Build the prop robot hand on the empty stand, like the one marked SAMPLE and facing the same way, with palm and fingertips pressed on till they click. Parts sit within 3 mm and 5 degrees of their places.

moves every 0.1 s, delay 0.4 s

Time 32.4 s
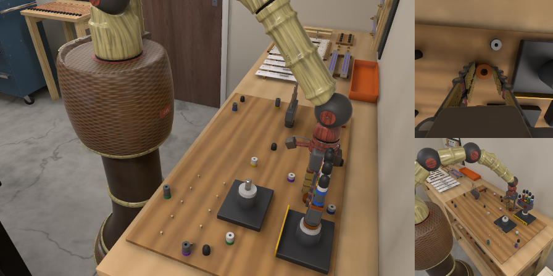C535 R573662411500600500472500404036e508522455

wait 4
R498498500
hold
hold
R499498500
hold
R499496501
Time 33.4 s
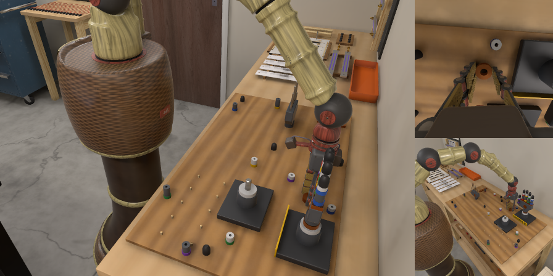C535 R573662411500600500472500404035e508522455

R497487503
R493476506
R483465513
R471461521
R463459523
R458461521
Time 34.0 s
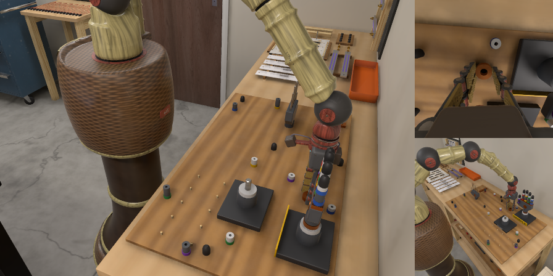C535 R573659411500600500472500404035e508521455

R454464513501501501500
R451467503
R449474489
R449482478
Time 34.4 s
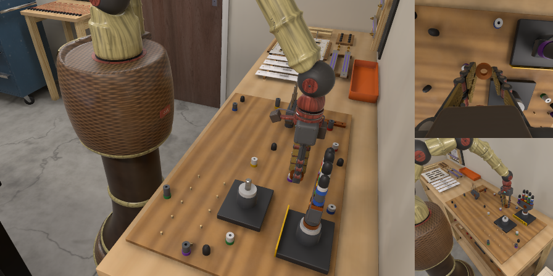C535 R561644419501600499472500404035e501502460

R455492469
R464498467
R476501473
R485501482
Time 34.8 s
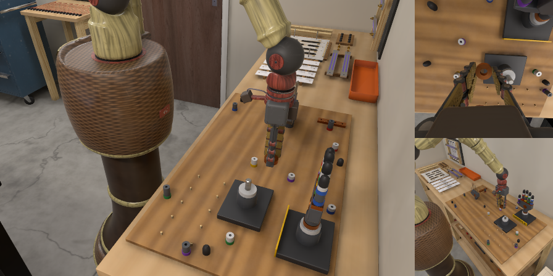C535 R541632419501600500471500404035e488486462

R493499492
hold
hold
hold
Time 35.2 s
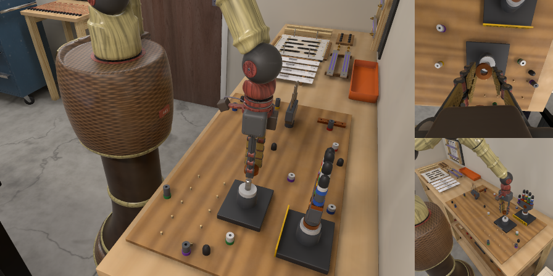C535 R529632406501600501471501404035e480484456

R499499501
hold
hold
R500499501
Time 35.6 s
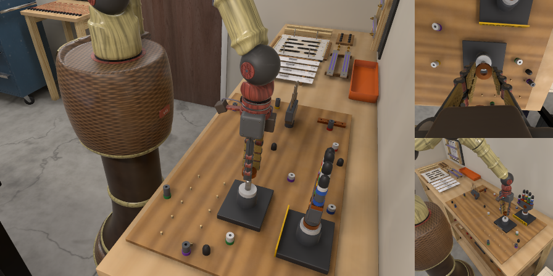C535 R528632405500600500471500404035e479484455

hold
hold
hold
R499504502
R499509502
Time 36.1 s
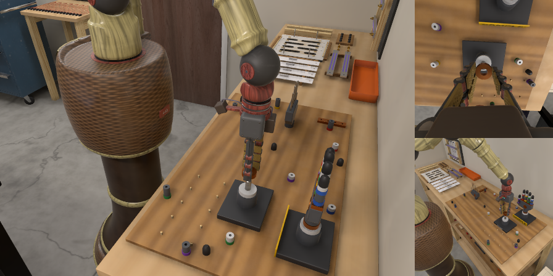C535 R528632405500600500471500404035e479484455

R499510502
R500507501
R499505501
R499504502
R499504501
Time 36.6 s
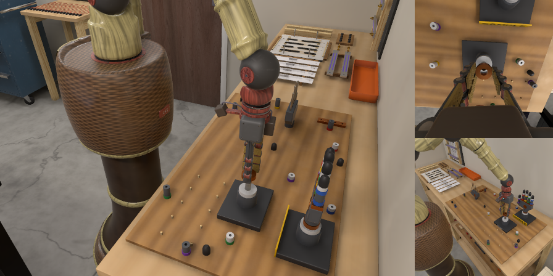C535 R528635405500600500471500404035e480486454

R499504501
R499503501
hold
hold
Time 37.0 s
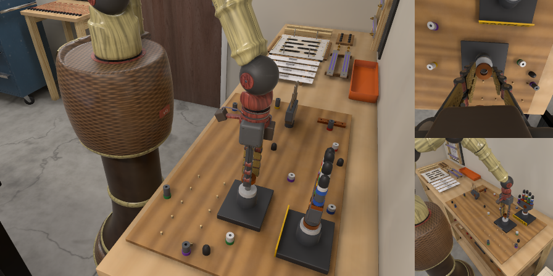C535 R528638405500600500471500404035e481488453

hold
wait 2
R500497502
hold
hold
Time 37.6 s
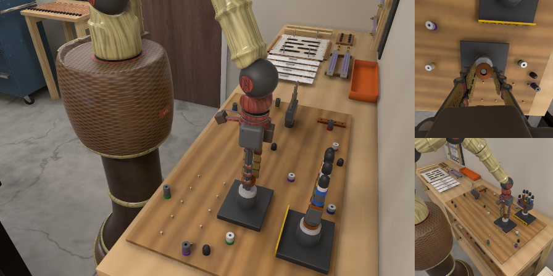C535 R528639405500600500471500404035e481489453

hold
R499507501
R499514501
R499515501
R500509501500500500513
R499504501
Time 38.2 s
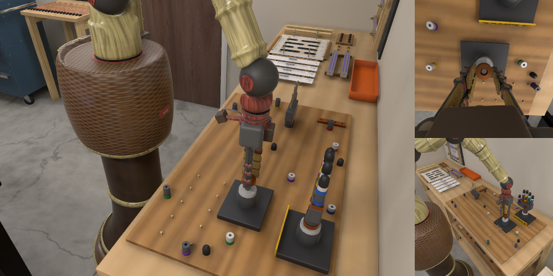C535 R528639405500600500471500404035e481489453

hold
hold
hold
hold
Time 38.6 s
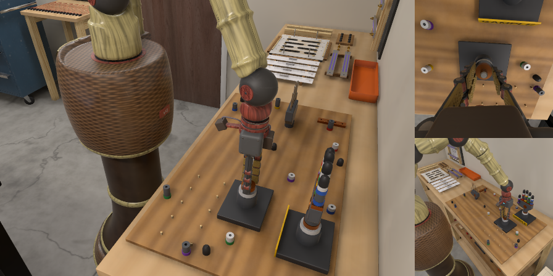C535 R528645405500600500471500404035e483493451

hold
hold
hold
hold
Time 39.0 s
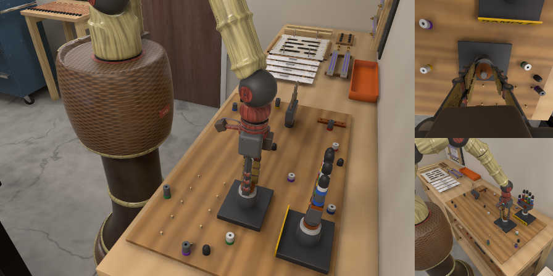C535 R528645405500600500471500404042e483493451

R500486503
R502474505
R507460514500496500500
R510457525500491500500
R517458536500486500500
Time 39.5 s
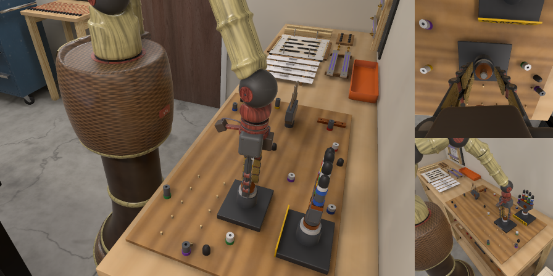C535 R528645405500600500471500404048e483493451

R520465544500483500500
R523472547500481500500
R524478548501480500500
R523482547501480501500
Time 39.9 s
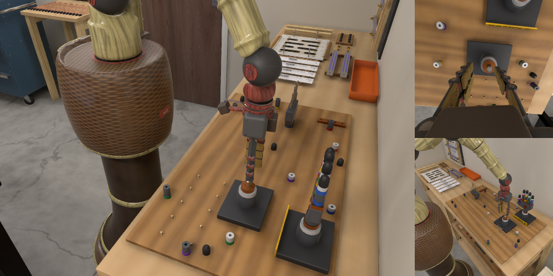C535 R530632410500600500477500403048e480483458

R521486545501480500500
R521487543501479500500
R520490542501479500500
R520491542501479500500
